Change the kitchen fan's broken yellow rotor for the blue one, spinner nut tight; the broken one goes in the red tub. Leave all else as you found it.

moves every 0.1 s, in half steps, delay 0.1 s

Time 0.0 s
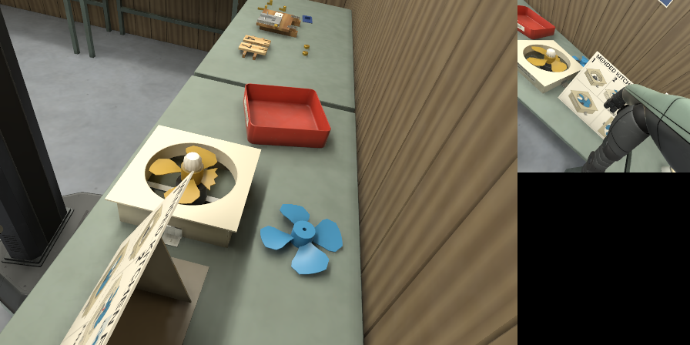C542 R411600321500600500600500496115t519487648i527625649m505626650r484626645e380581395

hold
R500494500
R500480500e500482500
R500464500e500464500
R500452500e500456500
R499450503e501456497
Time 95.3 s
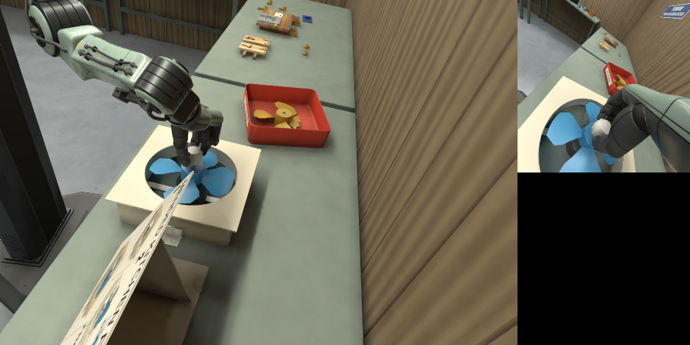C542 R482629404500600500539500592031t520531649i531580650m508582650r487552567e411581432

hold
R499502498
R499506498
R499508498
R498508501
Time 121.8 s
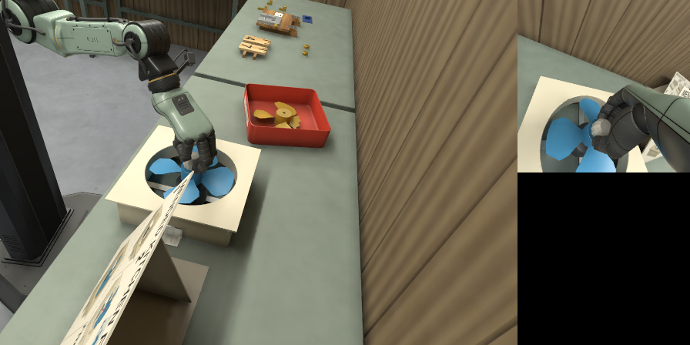C542 R482633404500600501570500428031t520531648i531581650m508581649r487550568e381590460

R502500499500560500500
R502500499500564500500t501516496m499493497
R502500499501566502500t501515496i499493498
R502500499501570502500m500494498
R502500499499576503500
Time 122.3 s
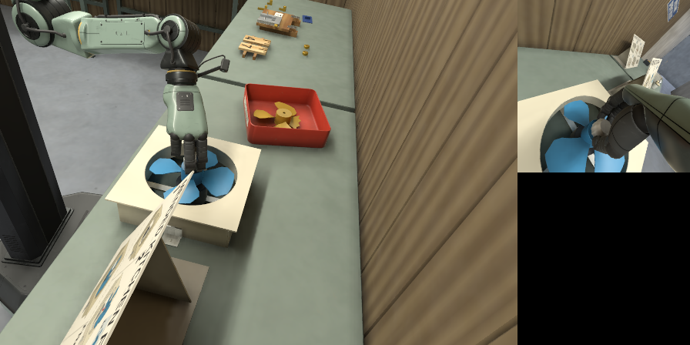C542 R482633404501600501516500401031t520530648i531580650m508581649r487552567e389589458

R499500498499580503500t502517496i498493498m500493498
R499500498501584502500t502519495i498492498
R499500498501582502500t502514497i499494499m500494498
R499500498502546503500t500505499i500498499m500498499
R499498498502504503500t499500500i501500500m500501500
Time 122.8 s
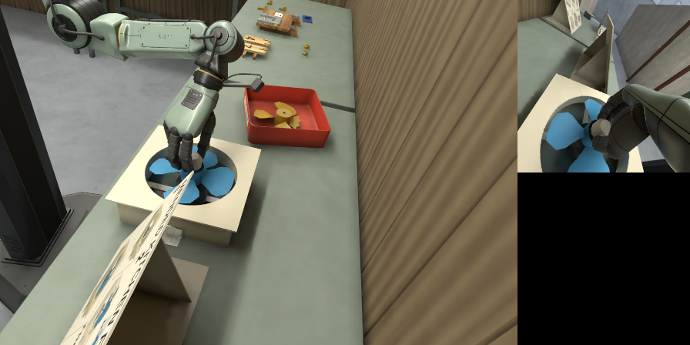C542 R482633404501600499446500416032t520530648i531581650m508581650r487552567e410585453

R499498498503482501500t500499500i500501500
R498500501503472501500i500501500m500501500
R498502501500448500500t500500499i500502500m500502500
R501502502500426500500t500498500i500504500m500504500
R498500501500418500500t500495500i500506500m500506500r500499503
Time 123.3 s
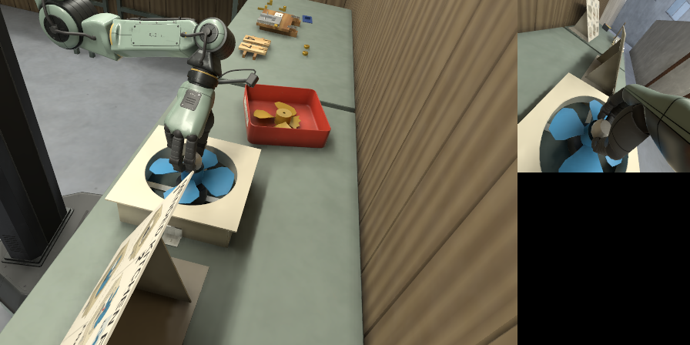C542 R482634404499600500474500403036t520527648i531582649m508583650r487552567e405587454

R498500501501420497500t500495500r500499506
R498500501501426497500t500497500r500499507
R500500500499432498500r500499507
R500500500499436498500i500501500r500499506
R500500500501440497500t500501500r500498505
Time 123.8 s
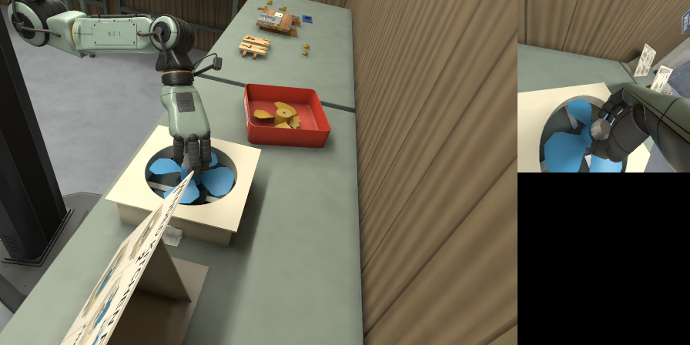C542 R482633404499600500543501410047t520523648i531588649m508589650r487550576e387590458

R498500501501442497500
R498500501501442497500
R500498500501442497500
R500500500502444499500
R500502500502444499500
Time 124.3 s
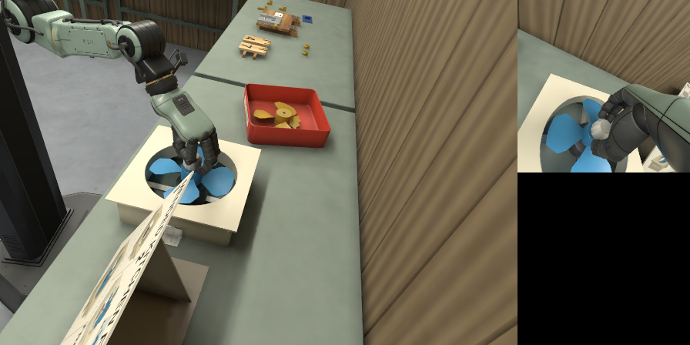C542 R482633404500600500585500447046t520524648i531589649m508589650r487548580e381590460

R500500500502444499500
R500498500500444500500
R500500500500442500500
R499500498502438499500
R499500498503432501500
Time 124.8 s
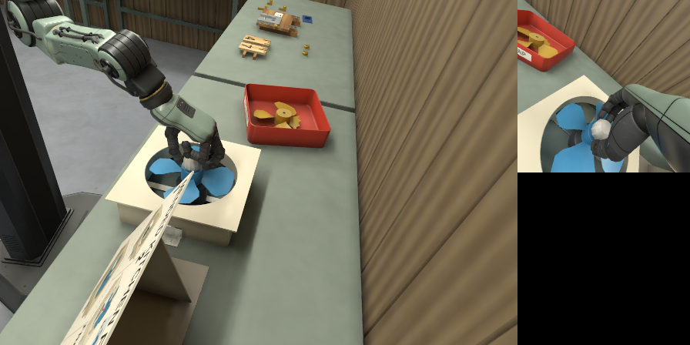C542 R482633404500600500600500500046t520524648i531589649m508589650r487548580e386590456

R500500500501428502500
R500500500500422500500
R499500498501416502500
R499500498501412502500
R499500498501408502500
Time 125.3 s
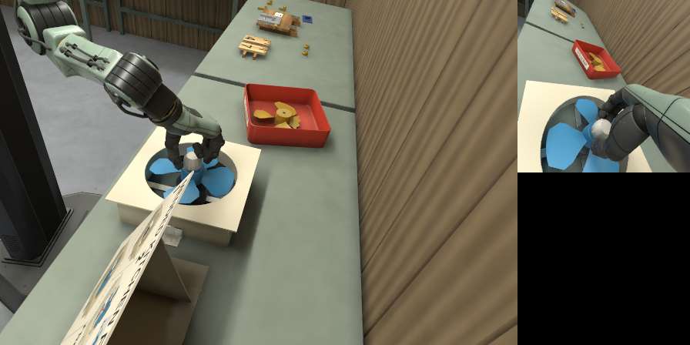C542 R481633404501600499573500568046t520524648i531589649m508589650r487548580e399586442

R500498500502430503500t500503500i500498500m500497500
R503498501502476503500t500504500i500494500m500495500
R500498500501510502500t500504500
R497498502500522500500t500504500m500495500
R497500502500540500500t500503500i500496500m500495500
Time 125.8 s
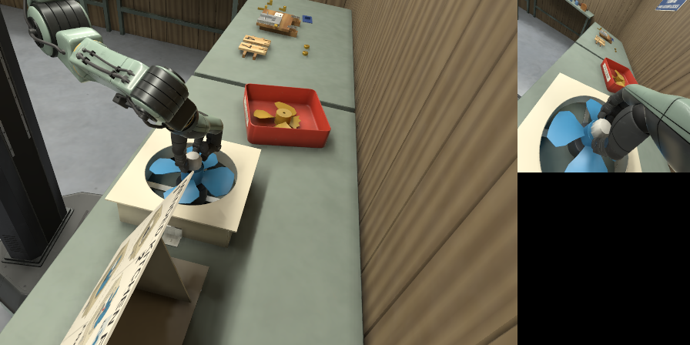C542 R482633404500600500548500588037t520528648i531583650m508584650r487548580e410582433

R500502500500568500500t500499500
R501502502500586500500t501508498i499497499m500496498r500500499
R501500502500588500500t502519495i498493498m500492496r500500496
R500500500500582500500t503528492i498490497m499488495
R500498500499576498500t503526493r500500496
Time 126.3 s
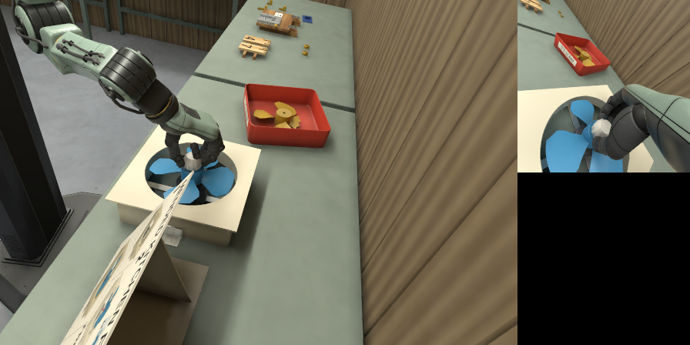C542 R482634404499600501593500538032t519530648i530580649m508582649r487548577e396587445

R500498500497570499500i499489498m499487496r500500497
R500498500497566499500r500500497
R502498499497562499500i499488497r500500497
R502498499497558499500t502523494i499489497r500501497
R500500500500556500500t501521494i499491497m500489496r500501497
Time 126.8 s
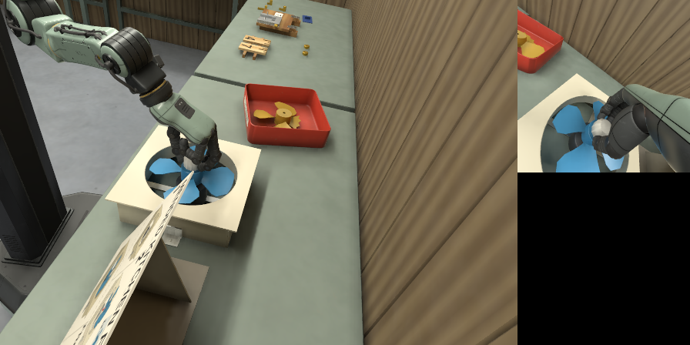C542 R482634404500600501597500475031t520531648i531580650m507581650r487548572e384590457

R500500500500556500500t501518495i498492498m501491497r500501497
R500500500498556501500t501517496i498493498
R500500500498556501500t501516496m500492497r500501498
R500500500500556500500r500502499
R500500500500556500500i499493498
